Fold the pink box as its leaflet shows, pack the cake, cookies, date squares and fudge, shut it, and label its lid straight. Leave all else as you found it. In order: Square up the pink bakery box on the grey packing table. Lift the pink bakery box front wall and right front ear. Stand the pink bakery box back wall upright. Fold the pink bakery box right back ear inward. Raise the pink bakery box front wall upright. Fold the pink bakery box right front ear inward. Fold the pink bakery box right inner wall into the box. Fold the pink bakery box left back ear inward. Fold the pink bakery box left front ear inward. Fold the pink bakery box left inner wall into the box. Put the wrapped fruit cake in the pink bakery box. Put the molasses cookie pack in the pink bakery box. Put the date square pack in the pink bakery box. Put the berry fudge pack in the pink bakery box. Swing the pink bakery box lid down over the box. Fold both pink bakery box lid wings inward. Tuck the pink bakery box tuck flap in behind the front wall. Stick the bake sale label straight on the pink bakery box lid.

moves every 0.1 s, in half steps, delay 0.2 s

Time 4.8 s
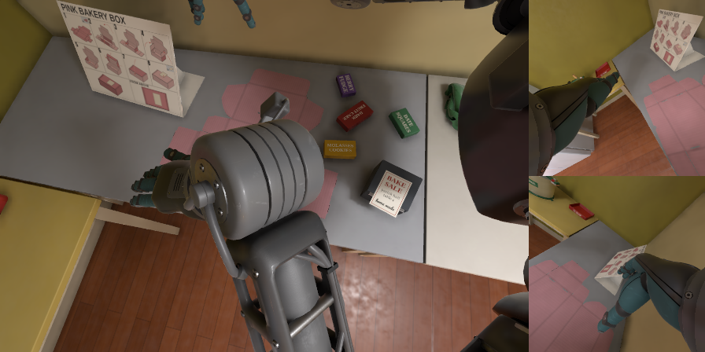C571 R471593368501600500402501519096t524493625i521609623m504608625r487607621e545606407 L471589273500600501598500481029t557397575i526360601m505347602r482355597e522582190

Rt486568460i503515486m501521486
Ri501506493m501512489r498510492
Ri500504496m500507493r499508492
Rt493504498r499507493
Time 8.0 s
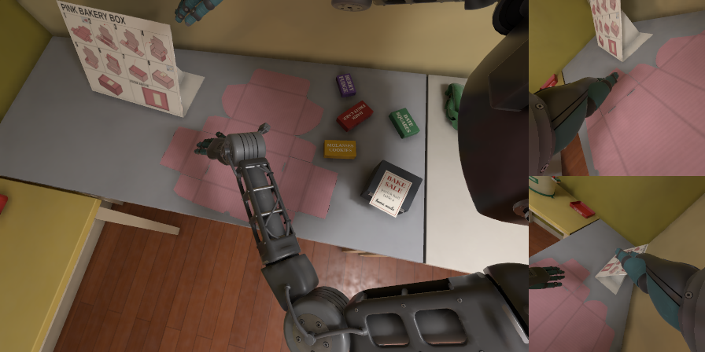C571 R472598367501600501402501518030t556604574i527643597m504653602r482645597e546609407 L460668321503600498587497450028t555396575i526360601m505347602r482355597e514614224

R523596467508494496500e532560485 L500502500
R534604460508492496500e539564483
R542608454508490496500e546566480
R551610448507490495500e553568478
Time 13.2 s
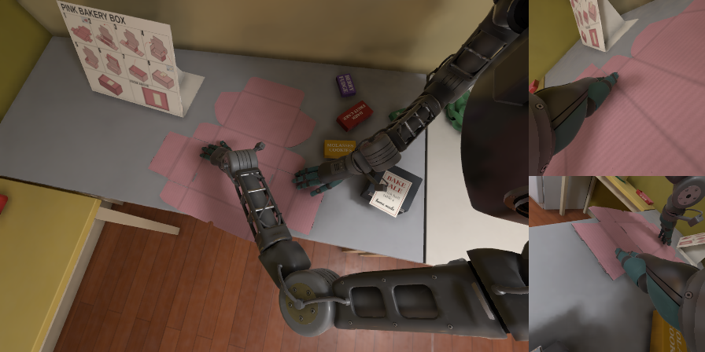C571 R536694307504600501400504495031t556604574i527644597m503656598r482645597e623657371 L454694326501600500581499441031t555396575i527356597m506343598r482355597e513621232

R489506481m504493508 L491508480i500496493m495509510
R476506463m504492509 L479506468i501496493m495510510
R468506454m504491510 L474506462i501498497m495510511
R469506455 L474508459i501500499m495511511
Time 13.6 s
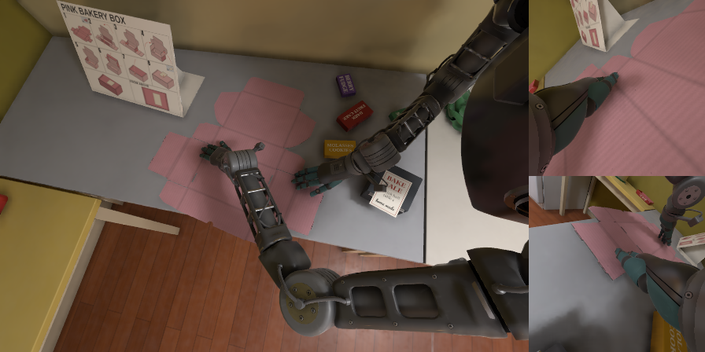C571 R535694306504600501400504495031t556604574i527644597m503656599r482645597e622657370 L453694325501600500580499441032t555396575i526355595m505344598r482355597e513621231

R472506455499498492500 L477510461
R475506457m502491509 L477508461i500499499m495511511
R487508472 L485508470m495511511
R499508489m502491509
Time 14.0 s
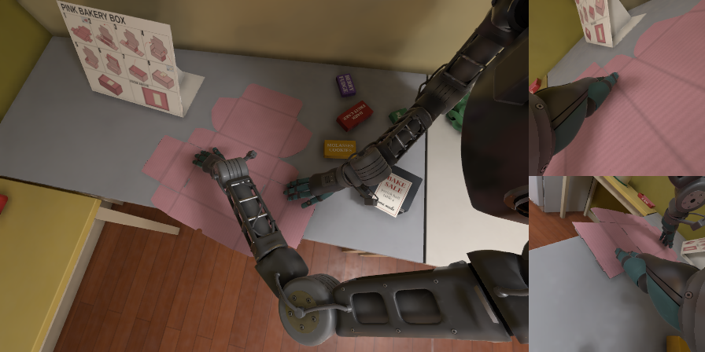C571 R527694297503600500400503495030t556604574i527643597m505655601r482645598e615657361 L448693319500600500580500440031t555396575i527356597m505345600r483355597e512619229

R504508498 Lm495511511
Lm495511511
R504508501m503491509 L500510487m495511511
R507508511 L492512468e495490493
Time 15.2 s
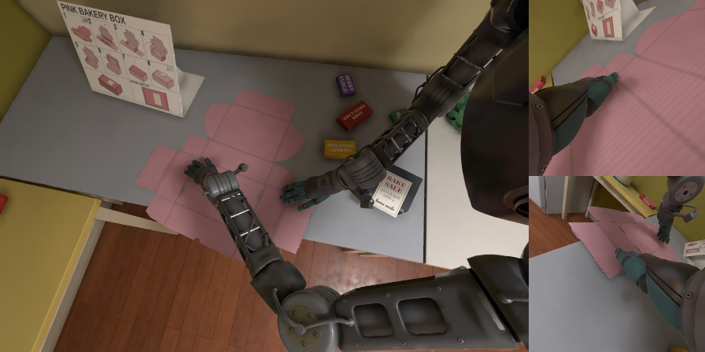C571 R525694295504600500400504494030t556604574i527643597m509654601r482645598e613658360 L442693310499600500580500440030t555396575i527354594m504347603r483355597e512617224

R488470516501498493500m495492508 L516478416503512500500m499507507
R476476530m497498502 L517492404506516502500m502498498
R471484536501498496500m499506493 L518504397508518503500m504494494
R470488535501496496500m501508491e472496519 L521506396508520503500m504491491
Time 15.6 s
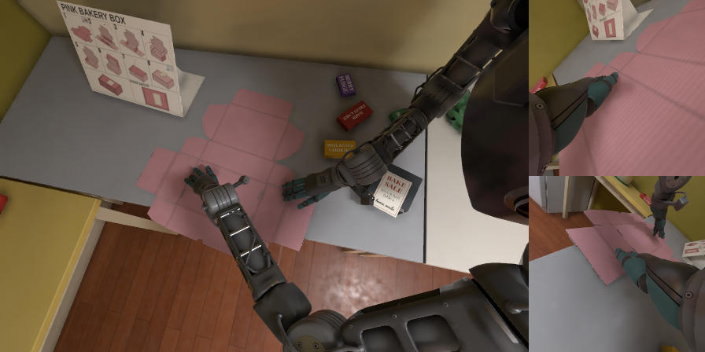C571 R524689299507600500400507493025t556604574i527643597m504645611r482645598e610658361 L445689296499600502576502435026t555396575i527354594m500356612r483355597e517612207

R469492536501496496500m501507492e470496525 L519506395508520503500
R467494538501496496500e466496534 L518506397509518505500m501496496
R469494536e461492543 L519508398509518505500
R471494536501496498500e459490549 L520508401506518505500e548494452
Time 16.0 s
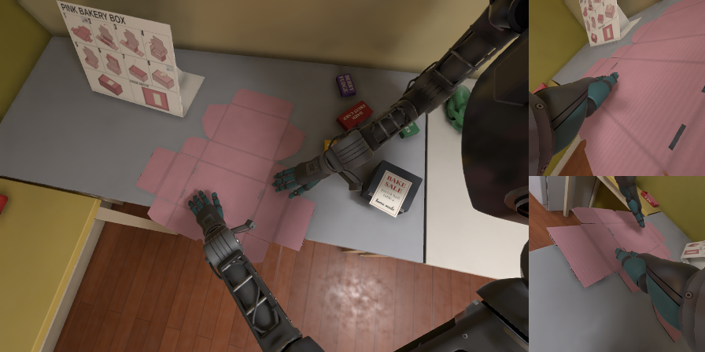C571 R518687305509600501401509491029t556604574i527643597m504652603r482645598e606657364 L448690276496600507567507426030t555396575i527354594m504348604r483355597e523607195

R470494538501496498500e460486547 L517506401506520505500
R470494538500496497500e465488538 L519508398508520506500
R469492536500496497500e466486537 L518506397509520507500
R470494535500496497500e465482541 L519506398508520506500
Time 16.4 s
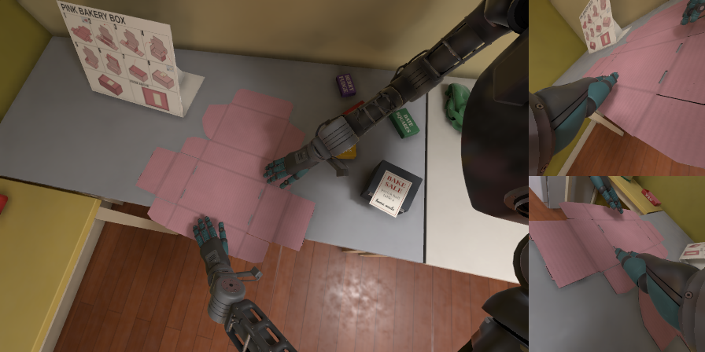C571 R512685314511599502401511488030t556604574i527643597m504653602r482645598e597655374 L452692254494599513556514418031t555396575i527354594m504346602r483355597e533605184

R471500533500498497500e472482532 L517508401508520506500
R476508527501498498500e485490519 L514514404508518506500
R488518516 L512540430505514504500
R495522506 L507566465502508501500
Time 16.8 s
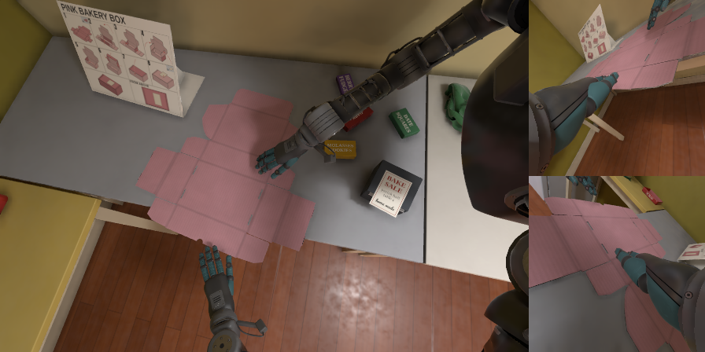C571 R504684322513599502402514485030t556604574i527643597m504653602r482645598e590651383 L456693229490597521541523412031t555396575i527354594m504346602r483355597e542606178

R499522504 L510566513
R502522501 L512546546500500500500
R501524498 L516522566
R500522500 L519506576
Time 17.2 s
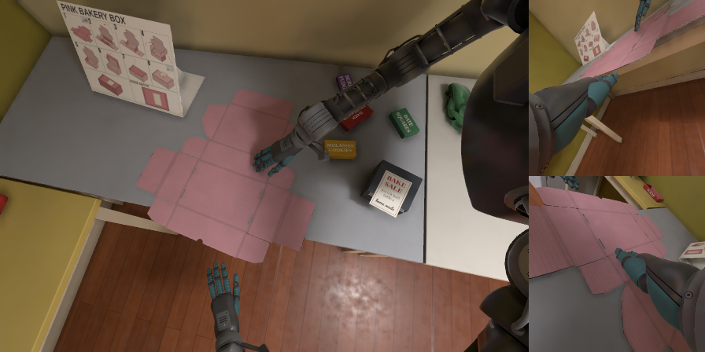C571 R503689324513599502402514485030t556604574i527643597m504653602r482645598e590651383 L459705226490597524536526410031t555396575i527354594m504346602r483355597e541615183

R500514500 L513498551
R500510500500500497500 Li500501501
R500506500m500497504 L500498500
hold
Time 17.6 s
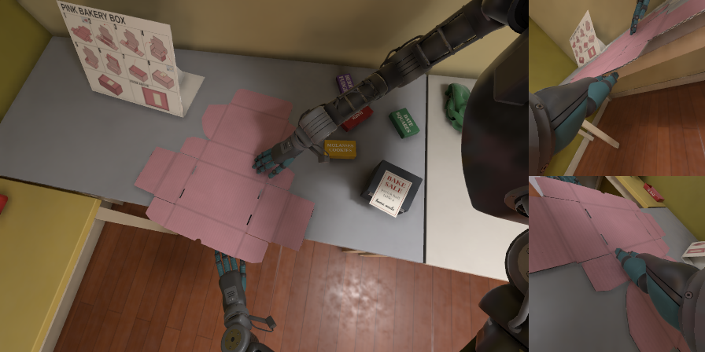C571 R503692323512599502402512485031t556604574i527643597m504656599r482645598e591652383 L462707238490597524536526410031t555396575i527354594m504346602r483355597e542615183

Rm501496505
Rm501495506 Li500501501
Re501504488
Rm501494506e516512464
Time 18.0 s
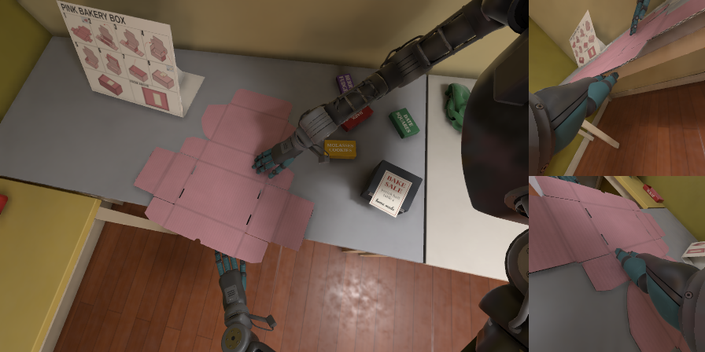C571 R503692323512599502402512485031t556604574i527643597m504656599r482645598e592652383 L462707238490597524536526410030t555396575i527356596m504346602r483355597e542615183

R501504498m500494507e527518443 Li501501500
Re529518434
Rm500494507e529516431
Re522510446 Li500501501
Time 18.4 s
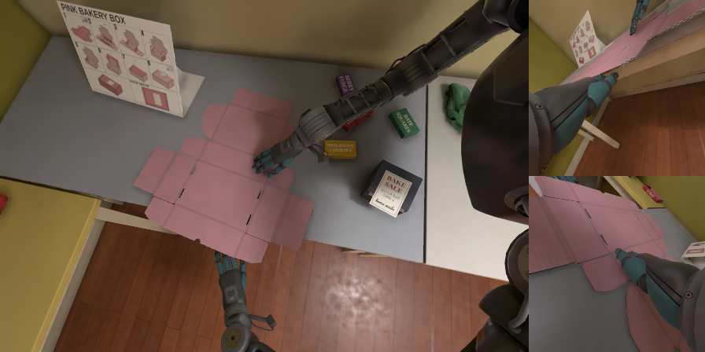C571 R503692323512599501402512485030t556604574i527643597m504655600r482645598e595654377 L462707238490597524536526410029t555396575i527358598m504346602r483355597e542615183

R503508502
Rm501494507
hold
Rm500493507
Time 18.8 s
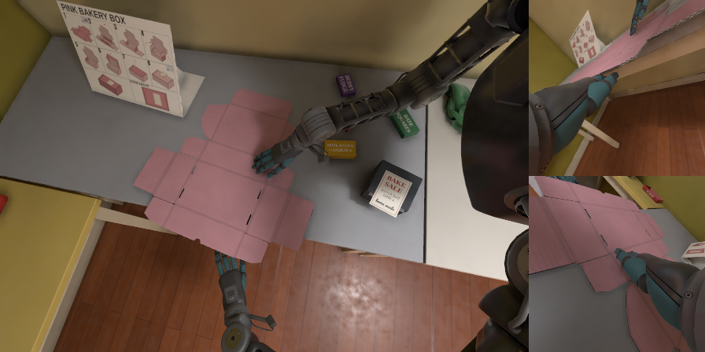C571 R503692323511599501402512485030t556604574i527643597m504654601r482645598e601656367 L462707238490597524536526410029t555396575i527359599m504346602r483355597e542615183

Rm500494507
L504474508
Rm500493507 L508434516498500499500i500499500
R503506500m499494506 L508408519496500499500i500499499
L508400516496500499500i500498498e503422464
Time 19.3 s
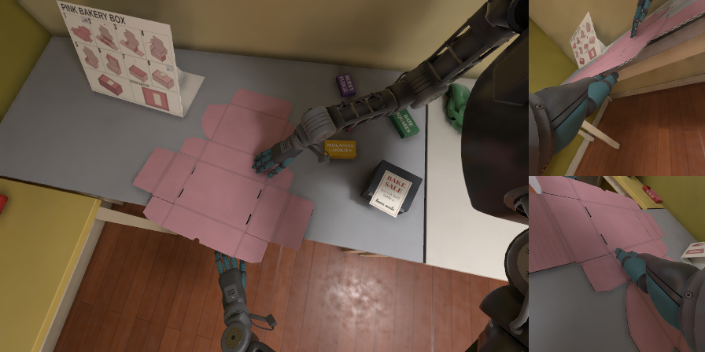C571 R503692324511599502402511485030t556604574i527643597m505655601r482645598e601656367 L462703239491597524536525410029t555396575i527359599m504346602r483355597e542613182

Rm500493507 L509400520497500498500i500497497
L512400527495500496500
Rm500492508 L516404535495500496500i500498497
Rm500492509 L519408543495500496500i500497497
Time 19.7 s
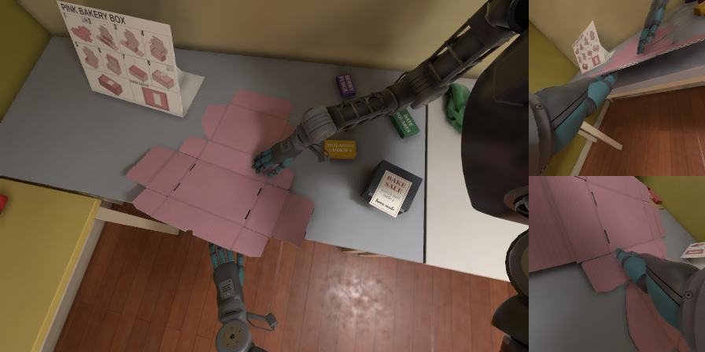C571 R503691323511599501402511485030t556604574i527643597m504654601r482645598e601656367 L464681243492598520537522409030t555396575i527357597m504346602r483355597e544598174

L523414551495500496500
Rm501491509 L524420560497500498500t501500499i500499499
Rm501492509 L528426568497500498500
L531434573497500498500
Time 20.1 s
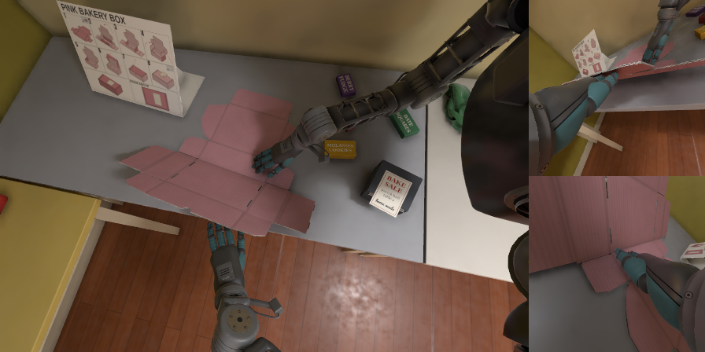C571 R503691323510599501402511485030t556604574i527643597m504654601r482645598e601656367 L469661253494599515537517408031t555396575i526355596m504346602r483355597e545588171

L535442579497500498500i501499499
L537450585495500496500
L539460589495500496500i502499498
L538470591496500499500i502498497e457530532
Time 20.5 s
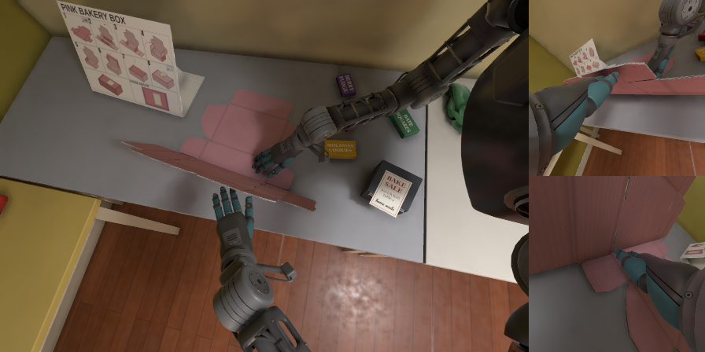C571 R503691323511599502402511485030t556604574i527643597m504654602r482645598e601656367 L477646271496599511537512408030t556396574i526356597m504346602r483355597e542588173

L520486546
Rm500493507 L488506473503500500500i502499498
L470526422506500499500
L466536414506500502500i501500501
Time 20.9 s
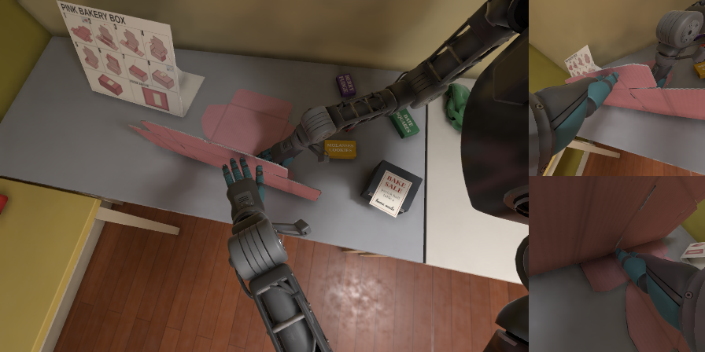C571 R502692324511599502402511485030t556604574i527643597m505654602r482645598e601656367 L481643282496600509537510408031t556396574i527355595m504346602r483355597e536592177

Rm500492508 L468544421506502502500i501499499
Rm500492508 L468550424506502502500i501500501
Rm500492508 L470558428504500501500i501500500
L474564433503500502500i501500499
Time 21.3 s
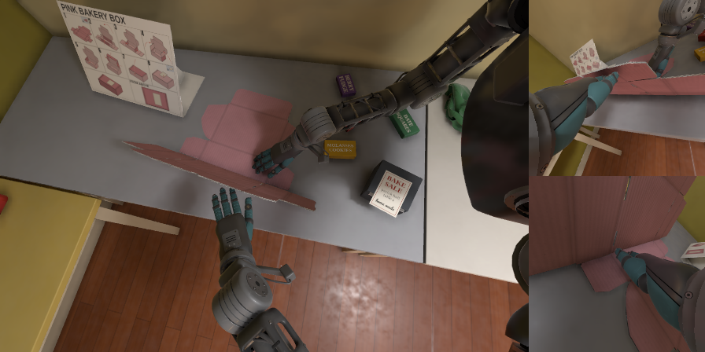C571 R502692323511599502402511485030t556604574i527643597m504653602r482645598e600656367 L472652262495599514537515408030t556396574i527356597m504346602r483355597e544586171

R506492502e489498511 L474570439503500502500i500500499
R510466500501500496500e477494533 L476576443503500502500t499500500i500500499
R532462502500500503500e494492562 L476550437497500500500i499500500
R566480501497500513500m500503497e543496572 L470502422485500496500
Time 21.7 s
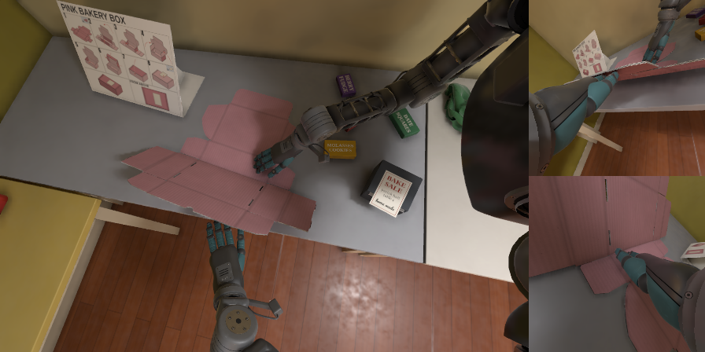C571 R504688323512599502402512485027t556604574i527643597m504647608r482645598e599656370 L467667248494598517537518409030t556396574i528356596m504346602r483355597e545589172

R591502498495500519500m500506494e591500559 L464472413476500491500i499501501
R601514495495500522500m500507494e613498544 L465464411475500490500
R585512499496500518500m500504496e596492533 L474466459479502491500
R562508498 L485468529485508493500
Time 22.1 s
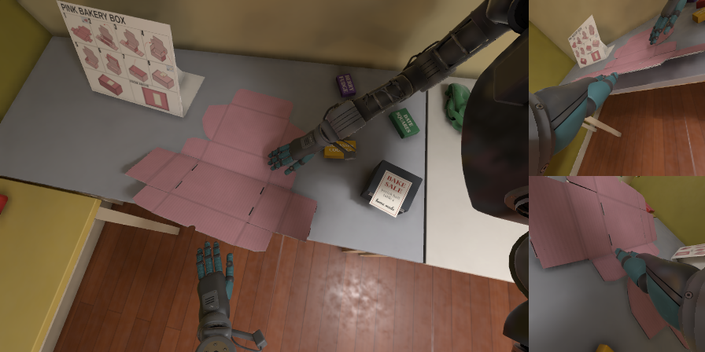C571 R518686323501600500401501485028t556604574i527643597m504651605r482645598e608655381 L460666232498600506537506407030t555396574i527357597m504346602r483355597e544588172

R544504502 L491474579488512496500
R542504502 L494482592490512497500
R544504502500500497500 L495504587491512498500
R544504502 L495530580496512499500
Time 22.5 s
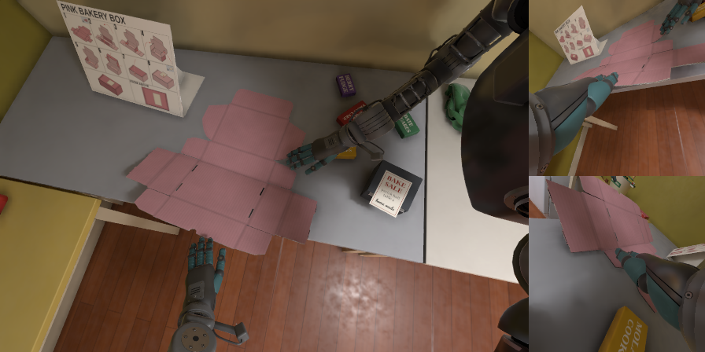C571 R531688323495600499401495485030t556604574i527643597m504653602r482645598e624654386 L457659239502600494531494405030t555396574i527357597m504346602r483355597e539591175

R544502502501500498500 L496548576500512500500e462538541
R546504500 L496554573500512500500
R538514504 L494554572500512500500
R527526508499500502500 L495554570500512500500
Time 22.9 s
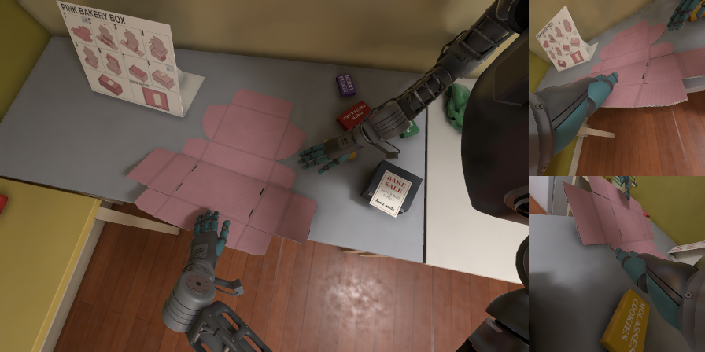C571 R541689323496600499401496485030t556604574i527643597m504653602r482645598e632651389 L456666256502600491522491403030t555396574i527357597m504346602r483355597e530599184

R515524507 L497554552504508501500
L500554523509502502500
L500552503512500504500
L501552498513500503500
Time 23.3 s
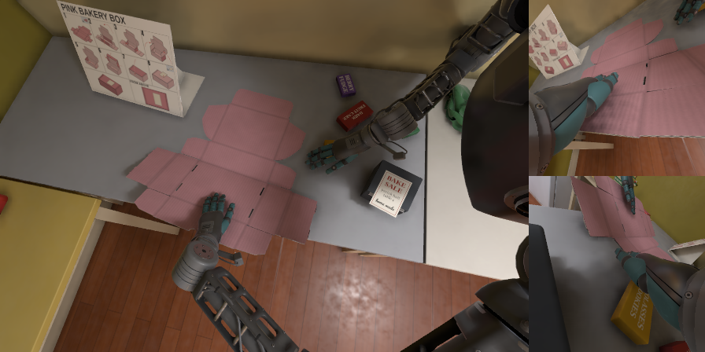C571 R546693325495600499401495485030t556604574i527643597m504653602r482645598e638649392 L456678269502600493515493401030t555396574i527357597m504346602r483355597e524608194

L500554500513500503500
L500552500513500503500
L500552500513500503500
L501552498512500501500
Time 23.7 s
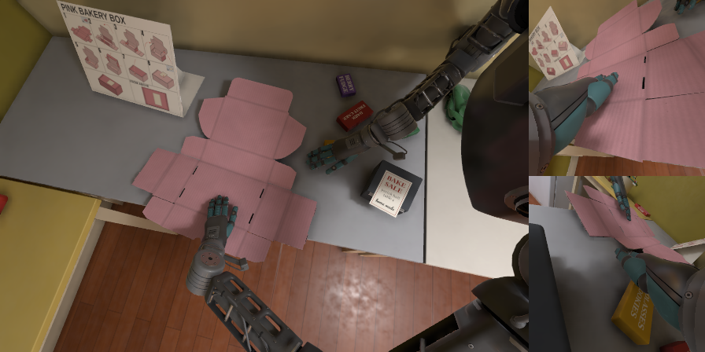C571 R546693325495600499401495485030t556604574i527643597m504653602r482645598e638649392 L455690269500600503516503401030t555396574i527357597m504346602r483355597e526614195

L500538500509500502500e504516511
L503522500
Lm499504505
Lm499505506
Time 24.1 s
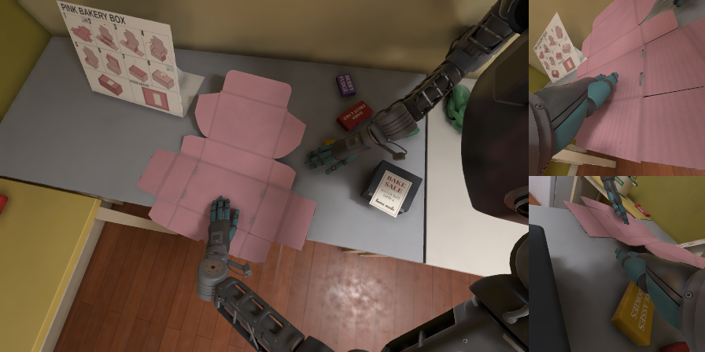C571 R545693324495600499401495485030t556604574i527643597m504653602r482645598e638649392 L455697270498599512515513402032t555396574i527356595m505343597r483354596e528619198

Lm499506506r499502503
R497500500 Li500501502m498506507
R486500499500498503500e504506482 Li499502503
R470498499499494504500e515510456 Lm498505506r499503503
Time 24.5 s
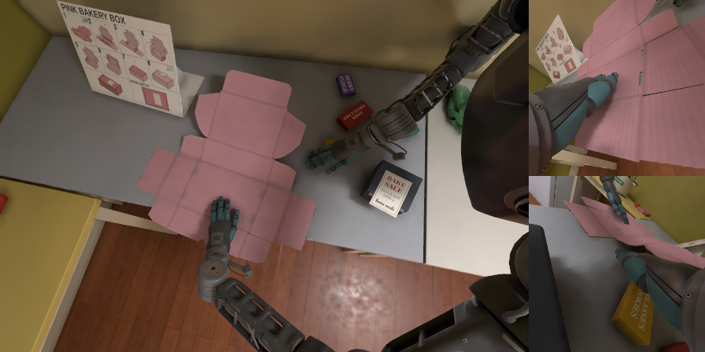C571 R545693324495600499401495485030t556604574i527643597m504653602r482645598e638649391 L455698270497599513515514402032t555396574i527355595m505343597r483354596e529620198

R459500503498494506500e524512435 Li499503503m498506507
R457504512499496507500e525510426 Li500503503m498507508
R466508517501498506500e522506433 L504510498i500503503
R480506515e516502454 Li500502504m498508508
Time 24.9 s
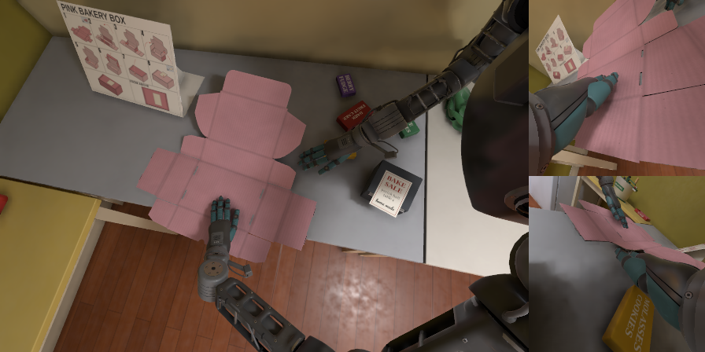C571 R538693325492600498402491481030t556604574i527643597m504653602r482645598e641651383 L455698270497599514515514402032t555396574i527356596m505344598r482355597e529620198

R494504508e509500479 Li500503504m498508509
Re502500494
Li500502502
Li500502502m498508509
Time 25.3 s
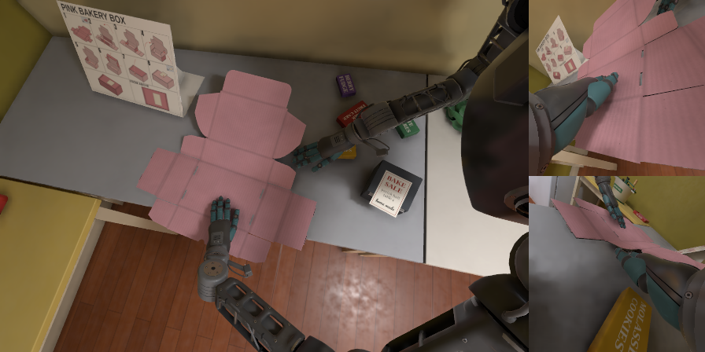C571 R534694327490599498402490480030t556604574i527643597m504653602r482645598e644651373 L455697270497599514515514402031t555396574i527356597m504344599r482355597e529620198

Li500502503m498509510
hold
R487506500499500504500 Lm498510511
R458518498499500512500 Li500502502m498511511r500502502
R437522496498498516500 Lm499511511
R433516498497498513500 Li500502502m499511512
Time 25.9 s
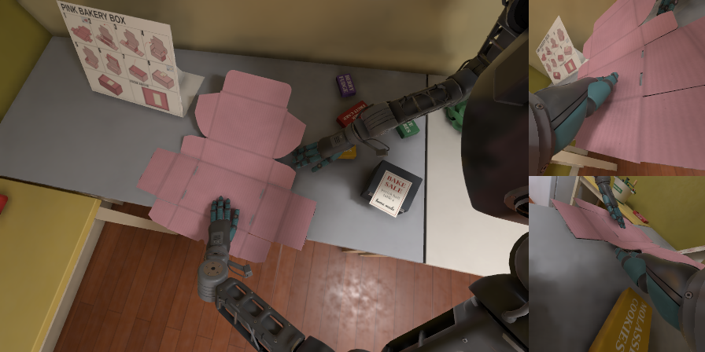C571 R532695327488599497403487481030t556604574i527643597m504653602r482645598e642652372 L455697270497599514515514402031t555396574i527357597m504345600r482355598e529620198

R435508502 Li500501501r500501502
R438504502498498506500 Lm498511511
R439504503t499501500e446510511 Li500500499r500501501
R443506504499498504500e439506526 Li500500499r500500501
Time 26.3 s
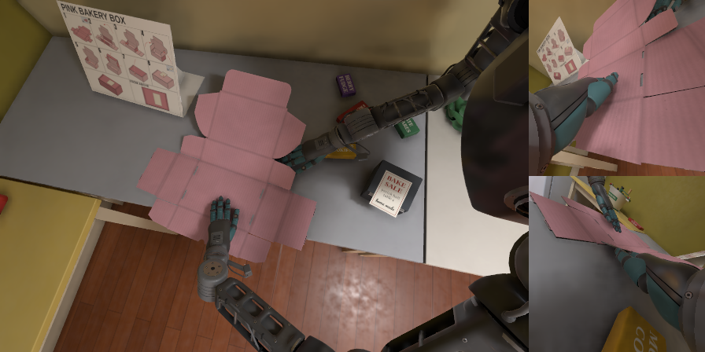C571 R519698327481598496404480480030t556604574i527643597m504653602r482645598e633655372 L455697270497599514515515402030t555396574i527358599m505346601r482356598e529620198

R447496506499496504500e439502536 Li500500499
R455476515500488500500t500500499e441496545 Li500500498m498511511
R460460519501482496500t501500499 Li500500498r500500499
R459454516501480496500t500500499 Li500499497r500501501
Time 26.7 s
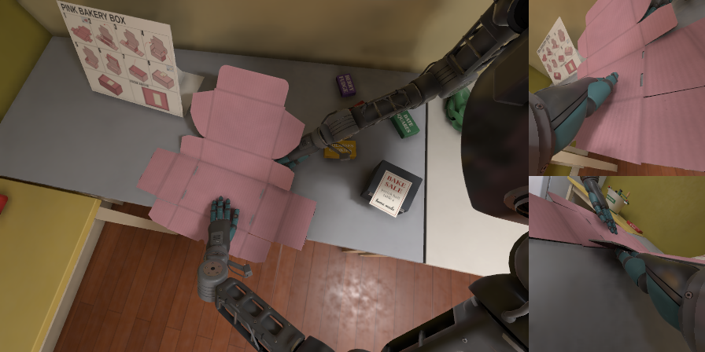C571 R505698328477597495406477477030t556604575i527643597m504653602r482645598e617656379 L455697270497599515515515402030t555396574i527358599m504346601r482356599e529620198

R460454509502480494500t499501499 Li500499496r500500499
R458454502503480490500 Li501498495
R458454492504484485500 Li501498495m499512512
R458454479505494484500t498502498 Li501498497
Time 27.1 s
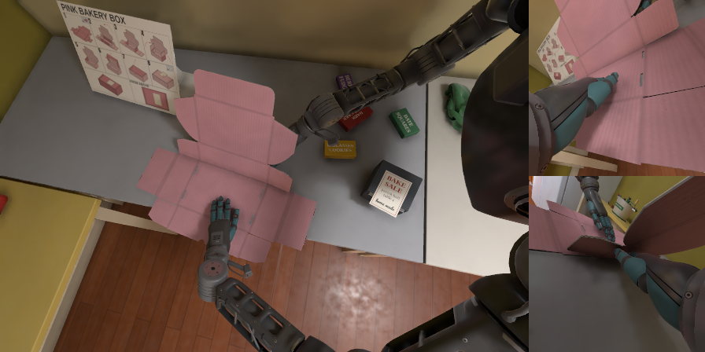C571 R497690331481598494409480464030t556603575i527643597m504653602r482645598e607654386 L455697270497599515515515402030t555396574i526357598m504346601r482356598e529620198

R463458463506500482500i501503497e417484475 Li500502503m502513513
R471464449509502479500t495503498i503503496e408472481 Li499502504m503513513r500501501
R477468446510502477500t495503498i503503496e401462483 Lr500499500
R481478450511502473500t499500501i504505494e407460472 Lm504513513
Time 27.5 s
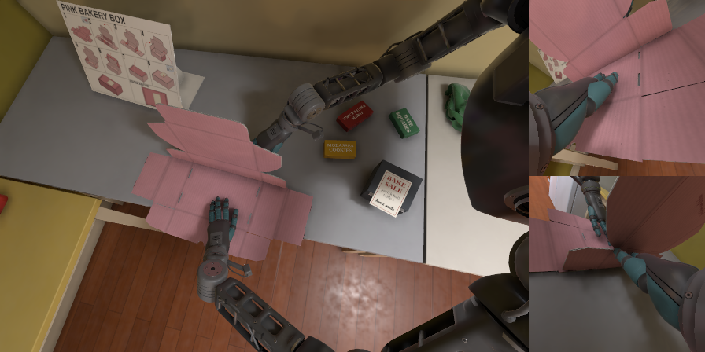C571 R488681326496600498409495458028t557604574i524640601m504653602r482645598e584648385 L454697270496599514516514402030t555396574i527356595m498346601r482356597e529620198

R485486455514500470500i505505494e418462453 Lm505513513
R485490458515500468500t501499501e426462442
R492494465511500473500i504503496 Lm506513513r500500499
R498498480506500487500 Lm507513513
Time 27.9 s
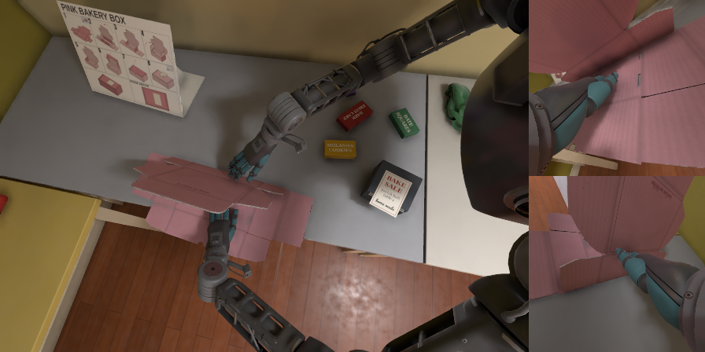C571 R484676317516598508410518460029t555604574i526643597m504653602r482645598e566640376 L454697270496599514516515402030t555396574i527357597m499346601r482355597e529620198

Ri504503497 Lm507513513r500501500
Lm508513513
Ri505503496 Lr500500501
R498502493501496496500i505504495 Lm509514513
